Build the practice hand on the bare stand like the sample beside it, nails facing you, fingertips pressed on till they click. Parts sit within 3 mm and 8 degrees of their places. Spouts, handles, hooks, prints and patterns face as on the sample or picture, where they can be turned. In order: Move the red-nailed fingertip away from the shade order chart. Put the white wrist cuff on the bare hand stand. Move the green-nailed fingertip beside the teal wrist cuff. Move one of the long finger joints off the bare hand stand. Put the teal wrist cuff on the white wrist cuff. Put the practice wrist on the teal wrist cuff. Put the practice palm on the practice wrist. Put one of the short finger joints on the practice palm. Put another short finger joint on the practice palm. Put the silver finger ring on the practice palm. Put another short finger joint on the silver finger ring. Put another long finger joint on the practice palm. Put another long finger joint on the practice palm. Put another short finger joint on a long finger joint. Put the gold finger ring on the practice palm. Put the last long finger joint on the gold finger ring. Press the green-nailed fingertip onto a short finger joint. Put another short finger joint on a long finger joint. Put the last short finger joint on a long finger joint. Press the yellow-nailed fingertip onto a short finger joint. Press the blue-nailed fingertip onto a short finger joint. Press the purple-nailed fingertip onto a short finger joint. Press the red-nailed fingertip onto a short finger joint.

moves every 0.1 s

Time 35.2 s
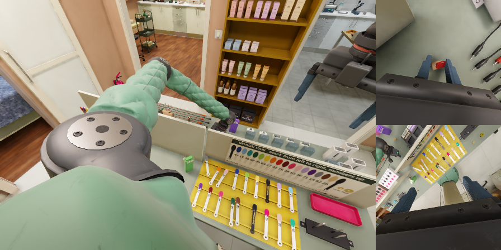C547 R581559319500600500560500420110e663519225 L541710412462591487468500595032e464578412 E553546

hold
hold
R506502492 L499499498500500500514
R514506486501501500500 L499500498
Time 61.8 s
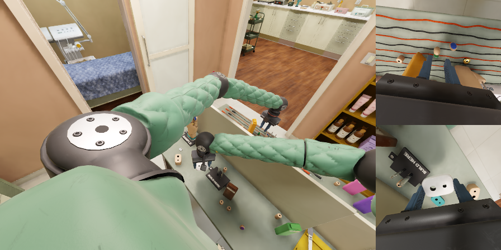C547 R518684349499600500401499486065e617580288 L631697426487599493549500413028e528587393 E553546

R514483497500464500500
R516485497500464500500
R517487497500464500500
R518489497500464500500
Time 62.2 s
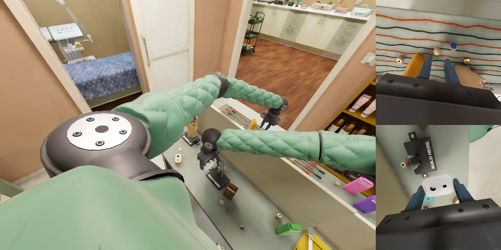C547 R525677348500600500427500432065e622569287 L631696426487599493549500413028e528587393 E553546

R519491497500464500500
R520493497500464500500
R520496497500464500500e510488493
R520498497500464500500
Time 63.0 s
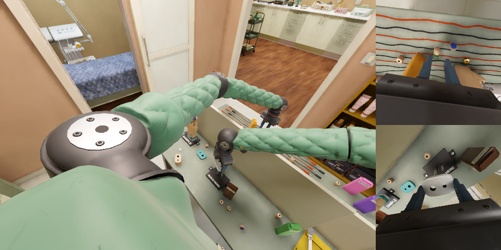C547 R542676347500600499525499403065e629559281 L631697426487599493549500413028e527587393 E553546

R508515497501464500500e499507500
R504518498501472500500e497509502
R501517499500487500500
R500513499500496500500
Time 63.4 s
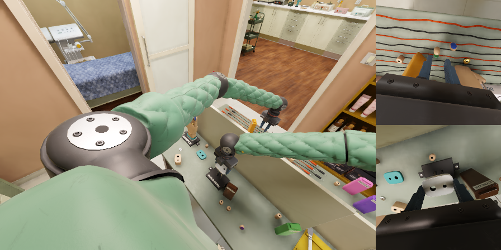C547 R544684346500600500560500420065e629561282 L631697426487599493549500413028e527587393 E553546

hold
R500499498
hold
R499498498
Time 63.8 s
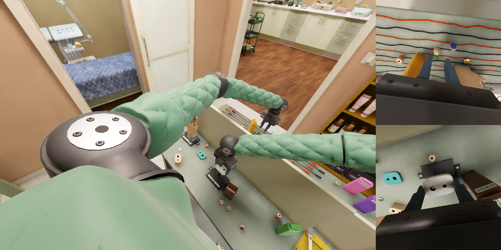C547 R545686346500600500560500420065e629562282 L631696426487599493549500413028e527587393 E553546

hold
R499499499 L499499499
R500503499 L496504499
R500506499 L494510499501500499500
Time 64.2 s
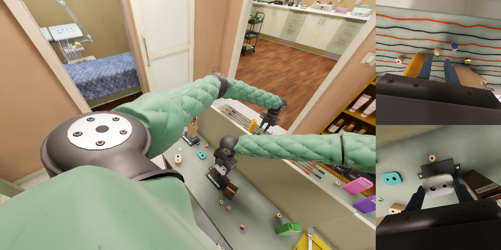C547 R545687346500600500560500420065e628562282 L630698426488599493549500413028e527588393 E553546

R500507498 L494515499
R499508498 L496518499
R500513499 L498519498
R500519499 L499518498
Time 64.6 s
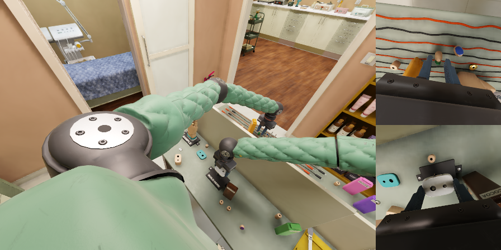C547 R545691346500600500560500420065e628566282 L629706426488599493549500413028e527593391 E553546

R500524498e496530498 L500515498
R500527498e500542491 L499511499
R500528498e499541491 L499506498
R500526498e495531496
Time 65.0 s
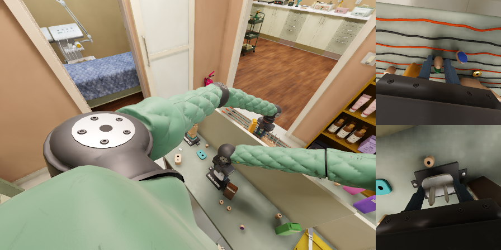C547 R544704346500600500560500420065e627579280 L629712426488599493549500413028e529597389 E553546

R499518499
R499512499
R499504499
R500500499
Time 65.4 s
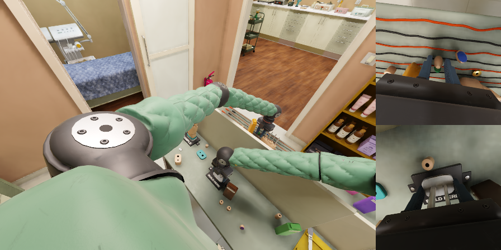C547 R544709346500600500560500420065e626583280 L629712427488599494549500413028e529597389 E553546

hold
hold
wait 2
L499497499
L500497500
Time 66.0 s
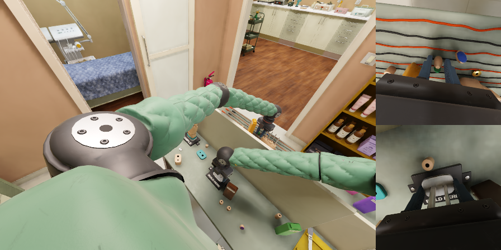C547 R545709347500600500560500420065e625583280 L629712427488599494549500413028e529597389 E553546

hold
hold
L499497498
hold
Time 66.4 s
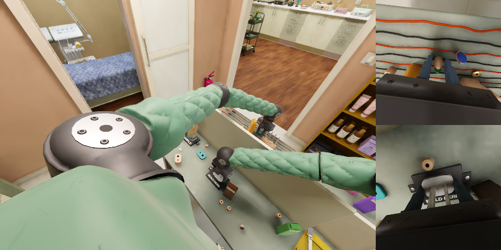C547 R545709347500600500560500420065e625583280 L629711427488599494549500413028e530597388 E553546

R500500498500500500519 L499497499500501500472
hold
hold
R499499499
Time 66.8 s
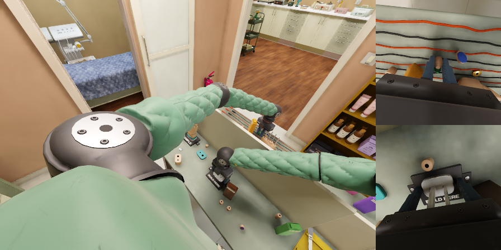C547 R545709346500600500560500420084e626584280 L629711427488599493548500412018e530597388 E553546

hold
hold
hold
hold
R500493498
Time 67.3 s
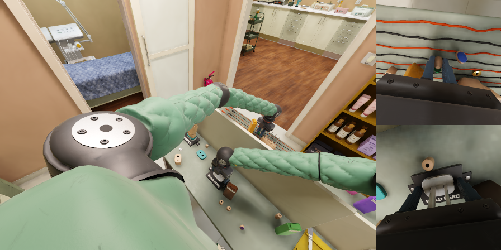C547 R544709346500600500560500420084e625584280 L629711427488599493548500412018e530597388 E553546

R500484498
R500471499 L501493498
R500458499 L505485498
R500449498500499500500 L507473499e517494492
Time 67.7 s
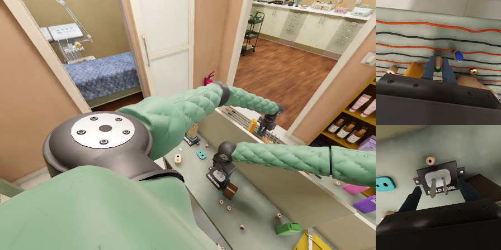C547 R544695346500600500560500420084e628576279 L630708427488599493548500412018e530595389 E553546

R500444498500497500500 L506462499e512486498
R501443498500496500500 L503452499e505481504
R503442498500494500500 L499446498e499479508
R505444497500493500500 L496444497e496478509
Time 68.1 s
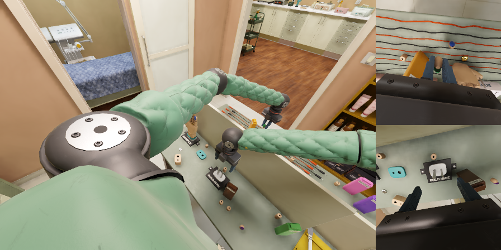C547 R545671346500600500566500425084e633560278 L631688427488599494548500412018e526584395 E553546

R509443495500492500500 L495441496e494476509
R513445493500492500500 L493442495e492477508
R517446492499493500500 L491444494e492478508
R522449490499493500500 L488446492e490479508
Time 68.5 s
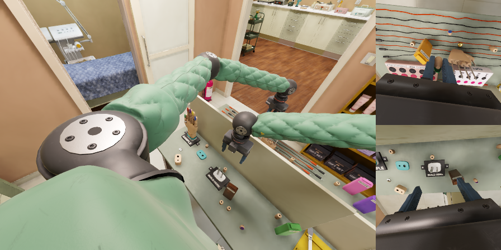C547 R551651344500600500573500432084e639543271 L629667425489599494548500412018e517570402 E553546

R527451488500492500500 L486445491e489479508
R531456486500492500500 L483446490e485479507
R537460484500492500500 L479447489e482480508
R542467483500493500500 L474451487e479482508
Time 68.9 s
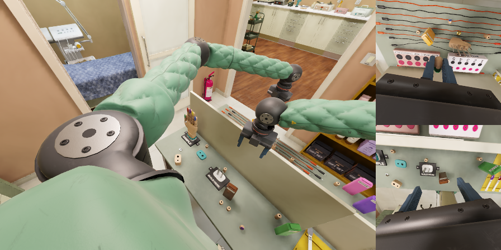C547 R564632339500600500581500441084e648530257 L622645422489599494548500412018e505558408 E553546

R547474480500493500500 L470454485500499501500
R550478481500493500500 L467455483
R550488479499492500500 L462463480
R551492479499492500500e519501459 L458469479e466488506
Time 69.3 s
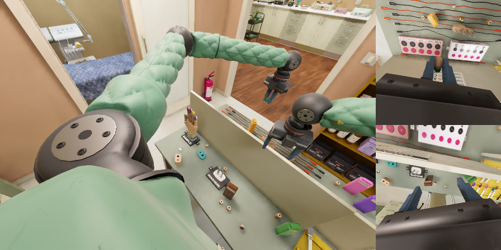C547 R588622330499600500588501452084e659526237 L605625414489599495549501413018e488550412 E553546

R551496479500493500500e517502460 L455474478e465490504
R552498479500493499500 L453481477e463495503
R554500478500493499500e514508460 L450487476e461499503
R553500478500492500500e513507462 L449492475e461502500
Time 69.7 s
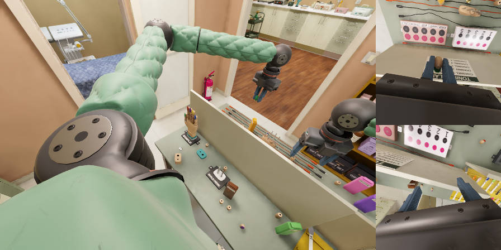C547 R611621322499600500592501461084e666526218 L585617405489599495549501413018e468545414 E553546

R552498479500492500500e511504464 L450495475e462501499
R552507478500493499500 L448502474e461505498
R551511479500493499500 L449502474e460507497
R545521481500493500500 L451505475e461508496
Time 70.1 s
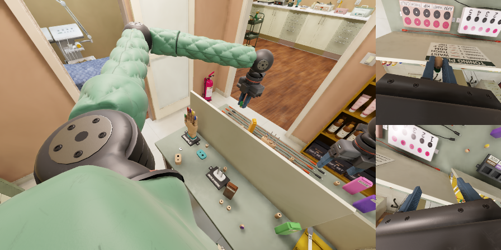C547 R633626314500600500596500472084e670529201 L564619395489599494549501413018e447547414 E553546

R538532485500493500500 L451508476e463505494
R530544487500492499500 L450513475e461508493
R518545492500493499500 L452514476e464508491
R510539495500494500500 L452518477
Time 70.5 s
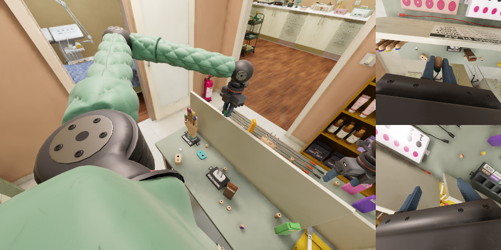C547 R644644310499600499599500483084e672537196 L543624385488599494549501413018e428549410 E553546

R503531496500496500500 L453524477
R501514499 L457527477
R499505498 L461531479
L465536482
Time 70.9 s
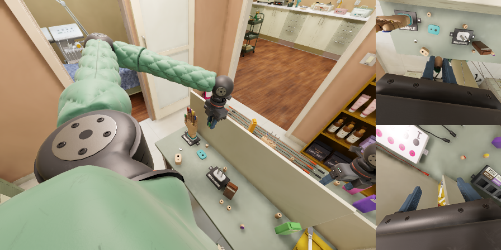C547 R645650310500600500599500485084e673543197 L525637377488599494549500413018e412553404 E553546

L468541483
L473544486
L478547488e500506500
L483550491
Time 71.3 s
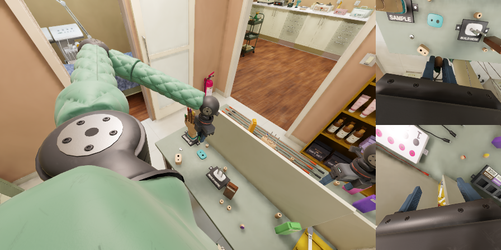C547 R645650310500600500599500485084e673543197 L515658372488599494549500413018e406557401 E553546

L487551493
L490553494
L494553496
L496553497e528514511
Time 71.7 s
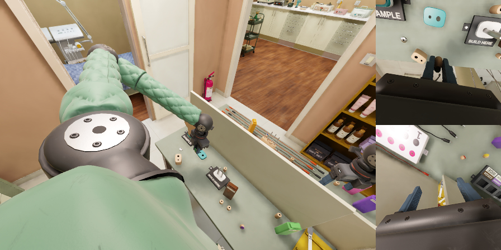C547 R645650310500600500599500485084e673543197 L511682370488599494549500413018e411563403 E553546

L498554498
L500551499
L500548499
L500539499
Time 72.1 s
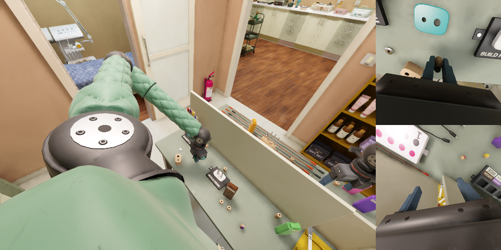C547 R645650310500600500599500485084e673543197 L511704370488599494549500413018e422571406 E553546

L500527499
L499514499
L499505498
hold
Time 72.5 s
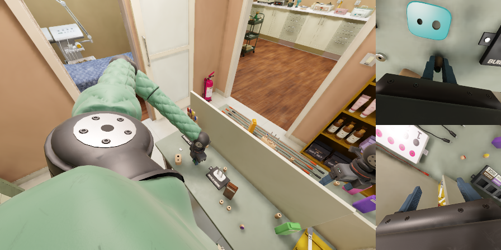C547 R645650310500600500599500485084e673543197 L510710370488599494549500413018e426574407 E553546

L500498499500499500500
L500498499
R500499499500499500500 L500498499
hold
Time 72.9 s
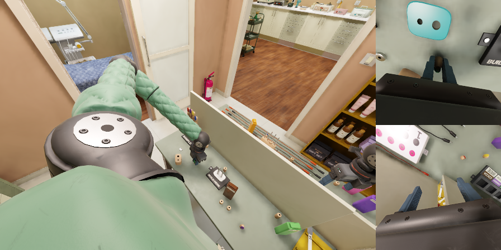C547 R645650310500600500599500486084e673543197 L511710370488599494550500413018e426574407 E553546

hold
L500501499500501500500e509500503
L501504499
L501503499500501500500
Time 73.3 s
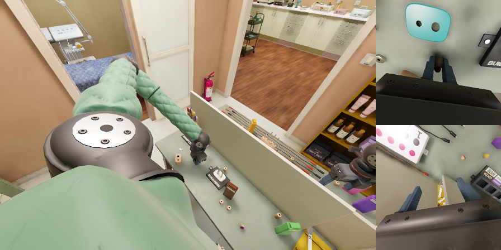C547 R645650310500600500599500486084e673543197 L511712370488599493549500413018e428574408 E553546

hold
L499499499
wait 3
L499499499500500500522
hold
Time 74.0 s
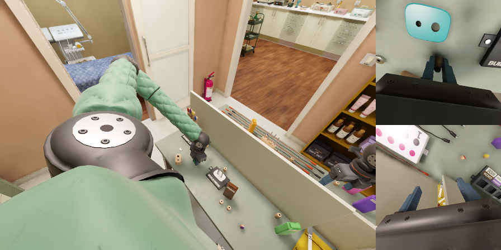C547 R645650310500600500599500486084e673543197 L511712370488599493548500413026e428574408 E553546

hold
hold
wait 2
L500494498
L500486498
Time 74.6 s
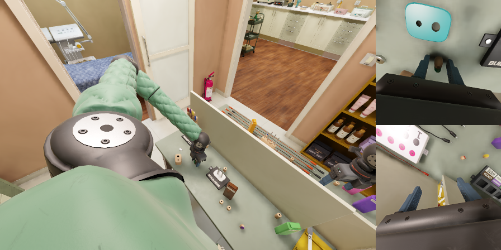C547 R645650310500600500599500486084e673543197 L511711370488599493548500413040e427574407 E553546

L500474499
L501462499501499499500
L504452498501498499500
L508449495501497498500e488483498
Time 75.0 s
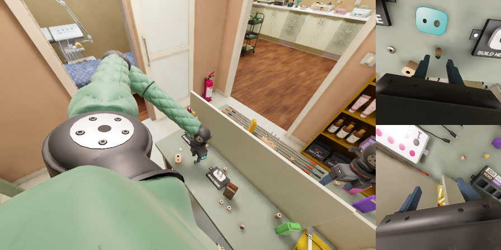C547 R645650310500600500599500486084e673543197 L511699370489599494549500413040e419569405 E553546

L517451493502497497500
L527454490502497497500
L534464487501497498500
L541473485501497498500
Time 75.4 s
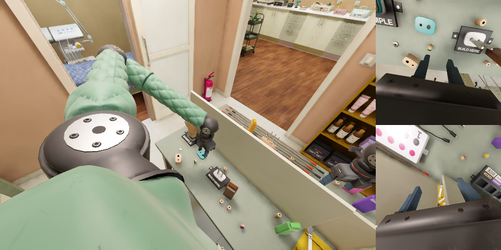C546 R645650310500600500599500486084e674543198 L522678367494600496554500416040e421564407 E553546

L546480482502497498500e550504514
L548487482502497498500e555505514
L548495482502497497500e557509511
L545502482502497497500e555510509
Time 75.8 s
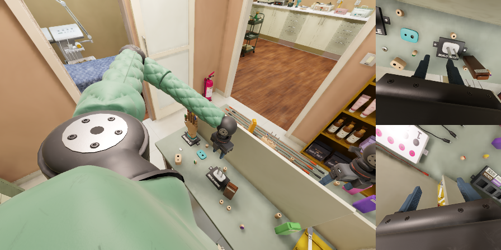C547 R645650310500600500599500486084e673543197 L542673360497600498557500418040e440566412 E553546

L536514485502497497500
L523528491
L510539495501499498500
L503541498
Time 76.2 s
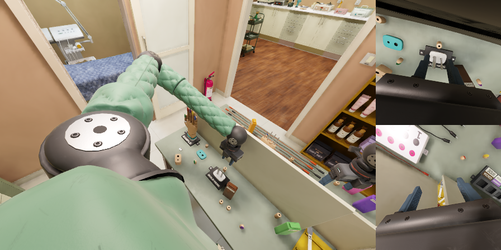C547 R644650310500600500599500486084e672543198 L553684356500600500560500420040e454574413 E553546

L500537499e516518498
L499526499e515512498
L500514498
L500505498
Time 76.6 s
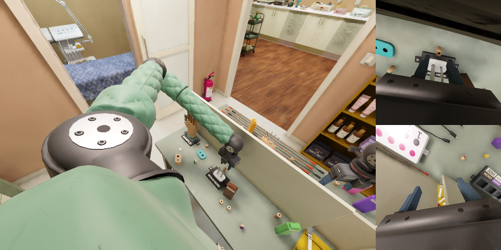C547 R645650310500600500599500486084e673543197 L553696356500600500560500420040e458579412 E553546

hold
hold
hold
L501507501
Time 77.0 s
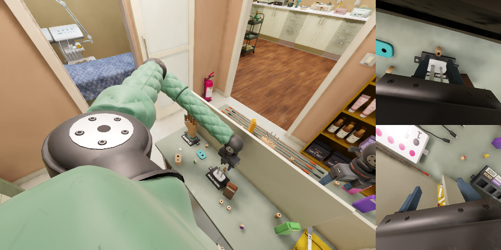C547 R645650310500600500599500486084e673543198 L553696356500600500560500420040e458579412 E553546

L503515502
L503520501
L502521501
L500520499
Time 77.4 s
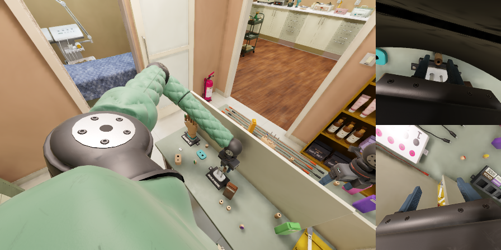C547 R645651310500600500599500486084e672543197 L554706357500600500560500420040e461584411 E553546

L500515499500500500500e512509498
L499508498e510505499
L499502499e507501500
hold
